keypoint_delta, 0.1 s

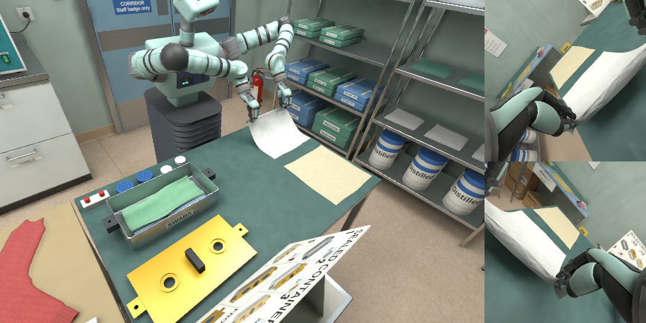R 78 575 964, 1 100 -1, 64 -1 -77, 0, tips 13 35 103, 19 45 105, 4 44 104. L 228 575 1087, 1 100 -1, -64 1 77, 0, tips 11 -34 104, 20 -41 105, 4 -44 105. Base. Camera 1517, 4 65 76, 100 -6 0

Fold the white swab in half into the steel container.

R504474497500499500500499500t502511496i498491496m500497498 L502474497502500500502499500t503485495i496512495m500506498 B500500500
